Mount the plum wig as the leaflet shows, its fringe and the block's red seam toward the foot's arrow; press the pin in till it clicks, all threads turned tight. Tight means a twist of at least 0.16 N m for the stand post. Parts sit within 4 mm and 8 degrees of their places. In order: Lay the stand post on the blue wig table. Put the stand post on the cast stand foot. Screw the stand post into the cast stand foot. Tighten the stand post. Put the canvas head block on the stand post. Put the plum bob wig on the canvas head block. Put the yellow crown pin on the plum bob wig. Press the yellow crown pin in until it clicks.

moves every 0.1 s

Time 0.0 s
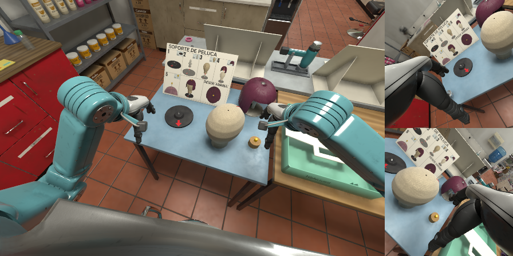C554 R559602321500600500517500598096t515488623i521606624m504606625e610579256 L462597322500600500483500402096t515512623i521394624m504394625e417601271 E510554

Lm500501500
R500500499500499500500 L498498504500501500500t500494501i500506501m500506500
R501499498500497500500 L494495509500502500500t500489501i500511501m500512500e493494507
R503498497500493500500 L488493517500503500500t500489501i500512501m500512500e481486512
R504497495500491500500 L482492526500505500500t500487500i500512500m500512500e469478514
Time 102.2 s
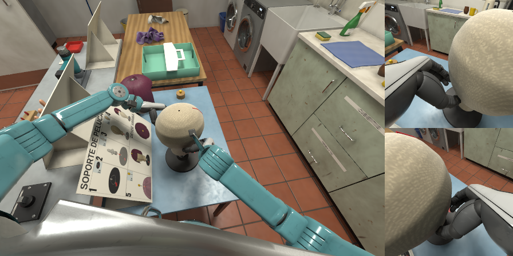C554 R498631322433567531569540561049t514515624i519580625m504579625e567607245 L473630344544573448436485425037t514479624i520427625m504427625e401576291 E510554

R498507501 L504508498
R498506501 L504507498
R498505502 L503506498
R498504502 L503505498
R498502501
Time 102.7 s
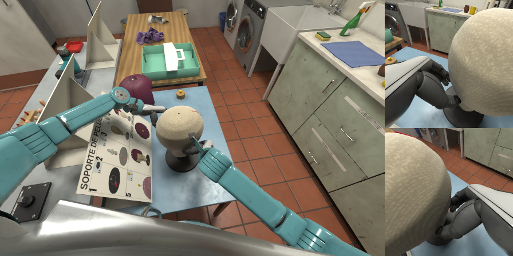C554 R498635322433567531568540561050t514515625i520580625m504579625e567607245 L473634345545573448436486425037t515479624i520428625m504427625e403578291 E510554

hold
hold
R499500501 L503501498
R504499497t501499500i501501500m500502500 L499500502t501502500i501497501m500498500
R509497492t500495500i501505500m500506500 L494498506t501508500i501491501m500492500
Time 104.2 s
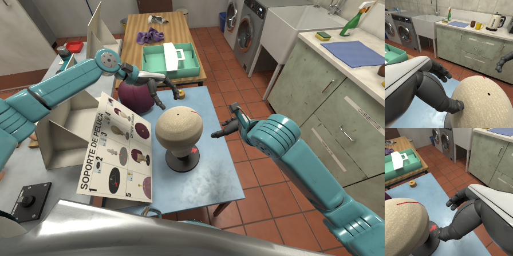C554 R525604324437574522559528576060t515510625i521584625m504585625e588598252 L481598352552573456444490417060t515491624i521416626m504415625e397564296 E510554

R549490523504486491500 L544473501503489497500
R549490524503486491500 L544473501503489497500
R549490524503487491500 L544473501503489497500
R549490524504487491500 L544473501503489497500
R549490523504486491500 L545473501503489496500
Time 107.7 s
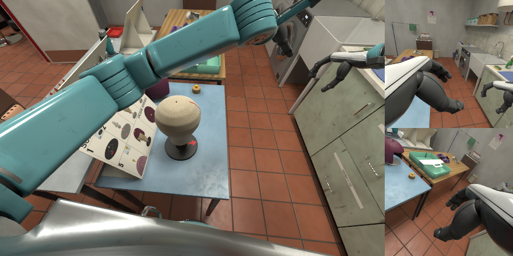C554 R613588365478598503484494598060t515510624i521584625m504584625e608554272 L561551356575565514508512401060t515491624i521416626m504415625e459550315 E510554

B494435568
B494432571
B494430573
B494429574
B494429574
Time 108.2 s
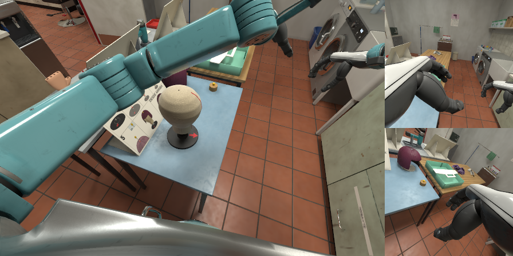C554 R613588365478598503484494598060t515510624i521584625m504584625e607554272 L561551356575565514508512401060t515491624i521416626m504415625e459550315 E510554

B494430574
B495431572
B495432570
B494435568
B494439564
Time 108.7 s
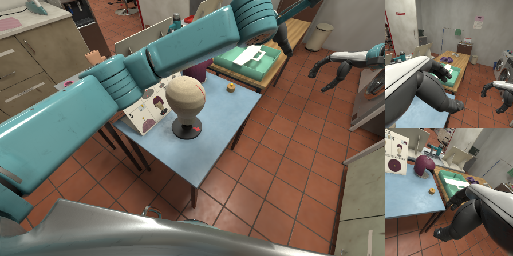C554 R613588365478598503484494598060t515510624i521584625m504584625e607554272 L561551356575565514508512401060t515491624i521416626m504415625e458550315 E510554

B494443559
B495448554
B495454549
B495459543
B496465536
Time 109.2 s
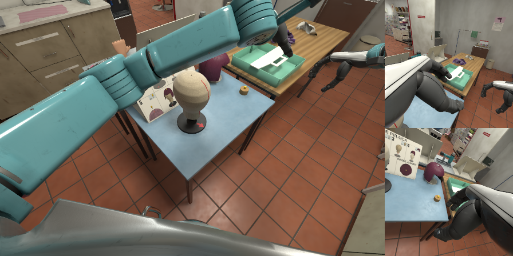C554 R613588365478598503484494598060t515510624i521584625m504584625e608554272 L561551356575565514508512401060t515491624i521416626m504415625e459550314 E510554

B497472529
B497480522
B498487514
B499494506
B500497503
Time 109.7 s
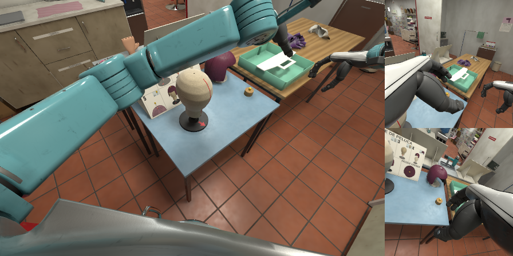C554 R613588365478598503484494598060t515510624i521584625m504584625e609554273 L561551356575565514508512401060t515491624i521416626m504415625e460550313 E510554

B502494505
B505488510
B507482515
B509477519
B511472524
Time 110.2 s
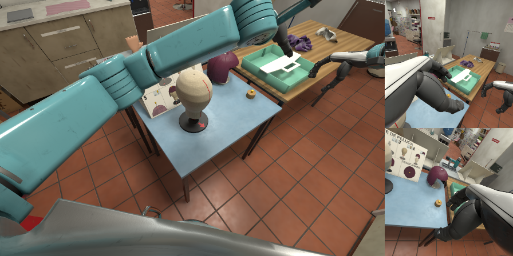C554 R613588365478598503484494598060t515510624i521584625m504584625e609554272 L561551356575565514508512401060t515491624i521416626m504415625e459550313 E510554

B513467528
B515462532
B517458535
B519454538
B521450542
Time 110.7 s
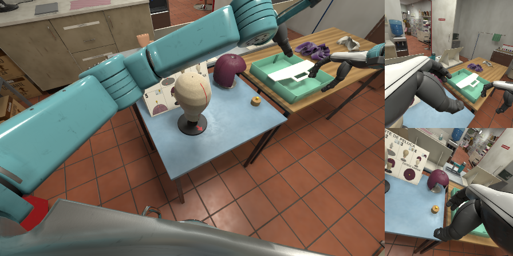C554 R613588365478598503484494598060t515510624i521584625m504584625e608554271 L561551356575565514508512401060t515491624i521416626m504415625e458550313 E510554

B522447545
B524444548
B525441550
B526438552
B527437554
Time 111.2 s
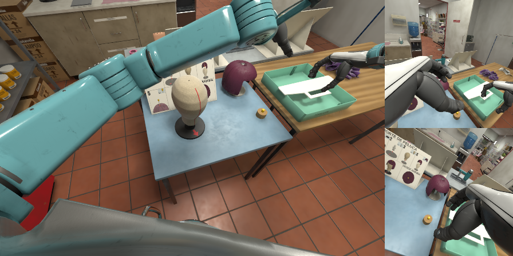C554 R613588365478598503484494598060t515510624i521584625m504584625e607554270 L561551356575565514508512401060t515491624i521416626m504415625e458550313 E510554

B528435555
B529434556
B529433557
B529433558
B529433557
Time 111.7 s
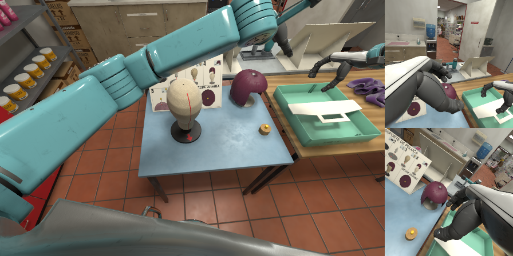C554 R613588365478598503484494598060t515510624i521584625m504584625e607554270 L561551356575565514508512401060t515491624i521416626m504415625e458550313 E510554

B529433556
B528434556
B528436555
B527438553
B526440551
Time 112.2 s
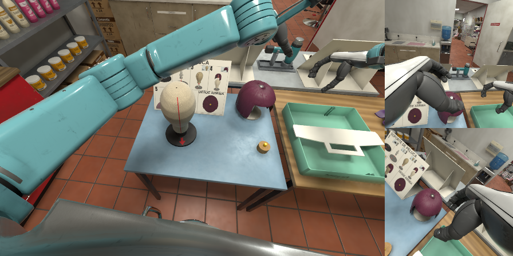C554 R613588365478598503484494598060t515510624i521584625m504584625e607554271 L561551356575565514508512401060t515491624i521416626m504415625e458550313 E510554

B524443549
B523445546
B521448544
B520452541
B518457537
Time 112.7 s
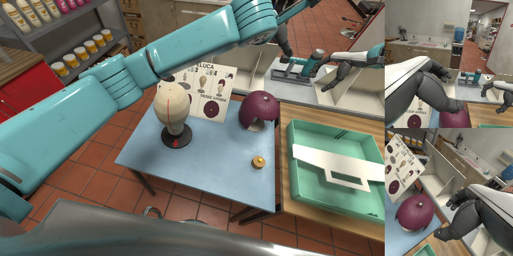C554 R613588365478598503484494598060t515510624i521584625m504584625e607554271 L561551356575565514508512401060t515491624i521416626m504415625e458550313 E510554

B516461533
B514465529
B512470525
B510475521
B508480517
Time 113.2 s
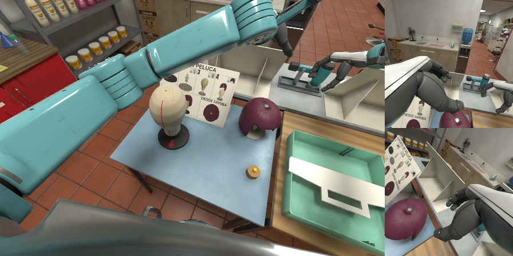C554 R613588365478598503484494598060t515510624i521584625m504584625e608554272 L561551356575565514508512401060t515491624i521416626m504415625e459550313 E510554

B506485513
B503491508
hold
hold
hold
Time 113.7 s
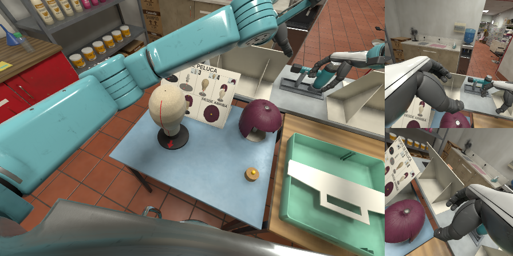C554 R613588365478598503484493598060t515510624i521584625m504584625e610554273 L561551356575565514508512401060t515491624i521416626m504415625e460550313 E510554

hold
hold
hold
hold
hold
R500504500e499506501 L500504500e505514497
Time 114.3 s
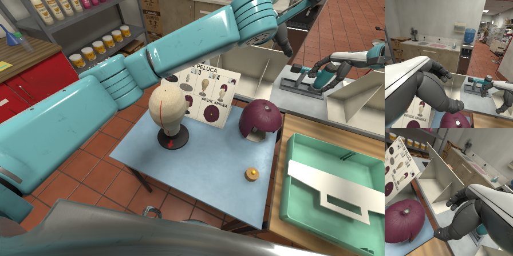C554 R613588365478598503484493598060t515510624i521584625m504584625e610554273 L561551356575565514508512401060t515491624i521416626m504415625e460550313 E510554

R500512500e498516502 L501512500e510532494
R500521501e498526503 L501521501e514544492
R501527501e498531503 L501526502e515548491
R500527501e499531502 L500527501e513546491
R500523500e500528502 L500523500500500500500e511539493
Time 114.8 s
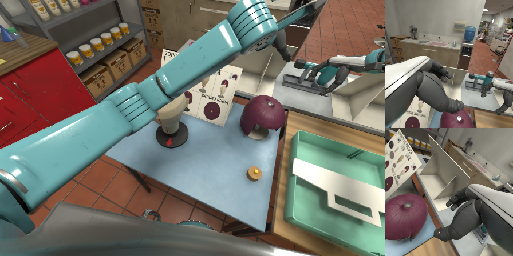C554 R613591363478598503484494598060t515510624i521584625m504584625e608558272 L561553354575565514508512401060t515491624i521416626m504415625e465562306 E510554

R500519500e501525502 L500519499e510532496
R500518500e502525502 L500518500e509530497
R500520500499500500500e502526501 L500520500e510532496
R500521500e502528501 L500521500e512534494
R500521500500500500500e502530501 L501522500e514536492
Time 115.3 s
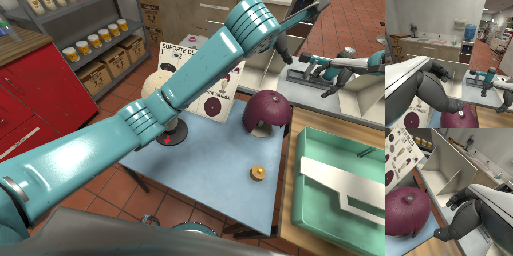C554 R612590359478598502484494599060t515510624i521584625m504584625e608561269 L560553351575565514508512401060t515491624i521416626m504415625e470568300 E510554

R500518499e502530501 L501518499e516534491
R500511499e502524502 L500511499e517527491
R500503499e500512502 L499503499e514515491
Le507505494
L500499499
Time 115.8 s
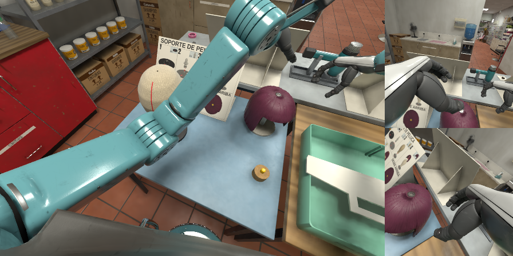C554 R612587357478598503484494598060t515510624i521584625m504584625e609564268 L560550348575565514508512401060t515491624i521416626m504415625e477573294 E510554

hold
R500502501500500500500
hold
R499501502 L498501504500499500500e496499504
R497501506500499500500 L496502511500498500500e490495510
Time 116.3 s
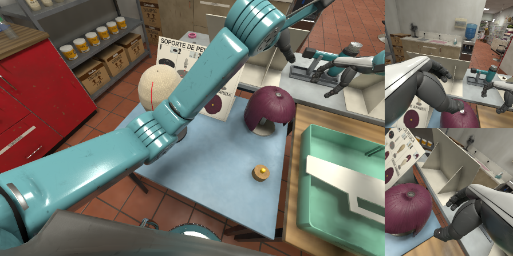C554 R612588358478598503484494598060t515510624i521584625m504584625e608564268 L559550349575565515509512401060t515491624i521416626m504415625e476572295 E510554

R497501509 L493506521500497500500e483492515
R497500510500499500500 L490510527500497500500e478491517
R496502512500499500500 L491522524500497500500e474495515
R494503517500499500500 L494535517e472501512
R494504519500498500500 L496543510500499500500e473505508
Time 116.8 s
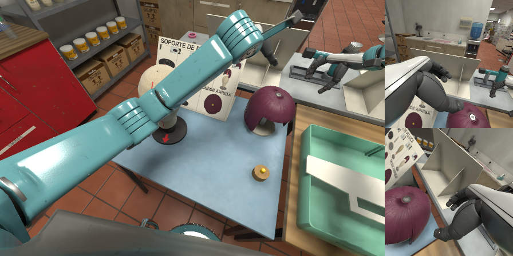C554 R609589364478598502481494598060t515510624i521584625m504584625e604559274 L556562360574565518513512402060t515491624i521416626m504415625e465569302 E510554

R494504520 L498545504e477507504
R495507516500499499500 L499544501e484510499
R496514509500499499500 L499544500e491516493
R498518506 L500543500e495519490
R499518506 L501544500e497518489
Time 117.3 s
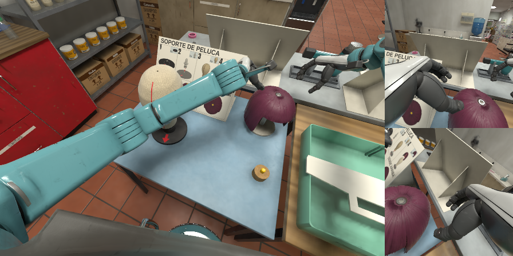C554 R607595371478598501479494598060t515510624i521584625m504584625e597551281 L555585361574565518514512402060t515491624i521416626m504415625e458576301 E510554

R499515505 L500542500e498516489
R499511502e491483508 L499539500e499514490
R499509500e497498502 L500530500e500511492
R500509499e503514496 L501521500e501508494
R500507498 L500512500e500504497
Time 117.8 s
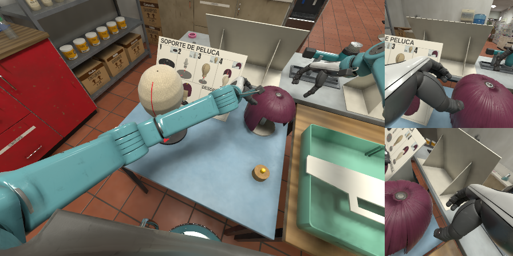C554 R607600371479598501479494598060t515510624i521584625m504584625e594548284 L555601361574565518514512402060t515491624i521416626m504415625e458582296 E510554

L500505500
hold
hold
R500500500500499500500
hold
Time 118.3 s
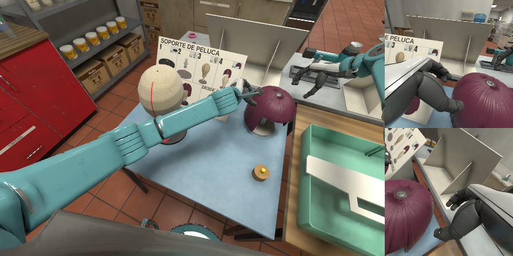C554 R607601371479598501479494598060t515510624i521584625m504584625e595550283 L555601361574565518514512402060t515491624i521416626m504415625e458583296 E510554

hold
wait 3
E497488
E492463
E486436
E484424
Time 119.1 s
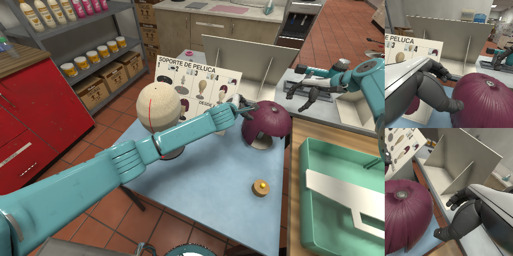C547 R603603372479598501476494597060t515510624i521584625m504584625e593552284 L552604361573565520516512402060t515491624i521416626m504415625e456585293 E508547

E486435
hold
hold
hold
hold
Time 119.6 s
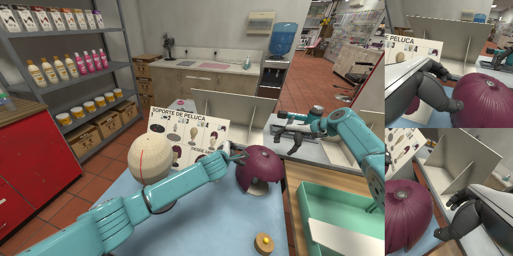C534 R596609374479598500471494596060t515510624i521584625m504584625e591557286 L545609361572565524521512403060t515491624i521416626m504415625e453590289 E506534

hold
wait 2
R501503499499502500500 L500502502502501502500
R502507497498505499500 L500504504503502504500
R503512493497507498500 L500507506505503506500
R502516490496509498500 L500510508507505508500
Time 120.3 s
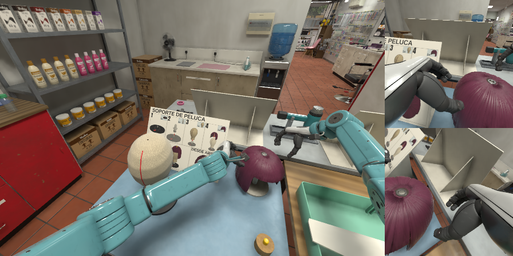C534 R597611373480598498477497597060t515510624i521584625m504584625e593565283 L545611362569568525518517403060t515491624i521416626m504415625e453590289 E506534

R501521491497508499500 L501514509509506510500e502491507
R500525493498507499500 L501519509508506511500e503488508
R499528495498504499500 L501526507506504508500e506490506
R499529497499503500500 L502531504503502504500e509493502
R497528498499501500500 L502533502e512496499
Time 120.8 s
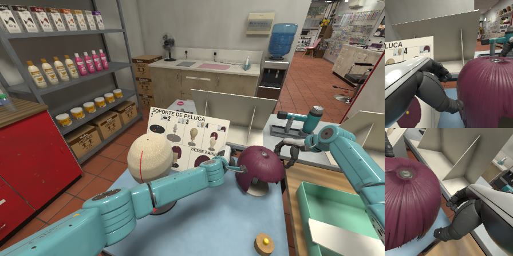C534 R597624369481598496488501599060t515510624i521584625m504584625e594574278 L546623366561574528506530405060t515491624i521416626m504415625e456585292 E506534

R495524499 L503530501e515498497
R493516500 L507522500e517497496
R492510500 L509512500e519496496
R491504500 L510504500e517494497
R491501499 L509501500e514494498
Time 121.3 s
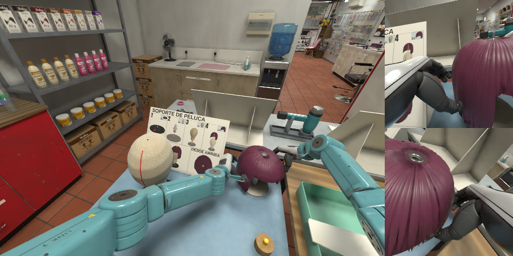C534 R594632369482598496488502599060t513509624i521584625m504584625e592577278 L549633367561574528506530405060t513491624i521416626m504415625e464583290 E506534

R493501500 L508500500
Rt505500500i501500500 L505500500500500500500t505499500
Rt506500500
Rt507500500 Lt507498501
Rt508500500i502500500 Lt508498501
R495498500t509500501 L504496499t509497501
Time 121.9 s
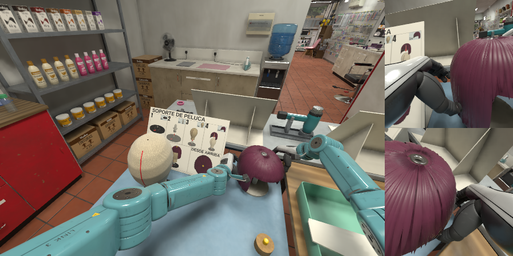C534 R593632369482598496488502599060t511509624i520584625m504584625e592578278 L550633367560575528506530405062t511493624i521416626m504415625e466582290 E506534

R495492500 L504490499t510496501
R496482500t509500501i502500500 L505480498t506495501i500501500m500501500
R496472500t510501501 L505470498t505492501i500504500m500503500
R496463500 L505461498t505492500
R496457500t510501500i502500501 L504455498e487481514
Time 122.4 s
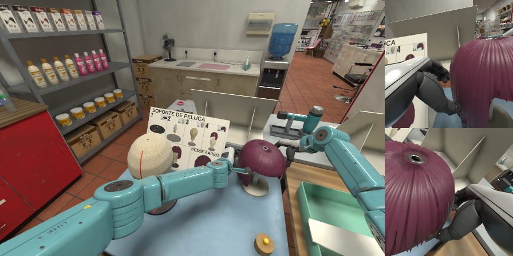C534 R593621369482598496488502599061t514509625i521584625m504584625e595576277 L550622367560575528506531405060t508491624i520416626m504417625e461579294 E506534

R495453500 L505450498e488478515
R496451500t506500500i501500500 L505449498t507493500i501505499e491476514
R494451500t502504500i500497500m500498500 L504450497i501505500m500501500e492473513
R492451499t501508500i499495500m500497500 L501450498e491472511
R484455497500501501500t502507500i500496500 L493453497501502499500t507495501i501503500e484476510
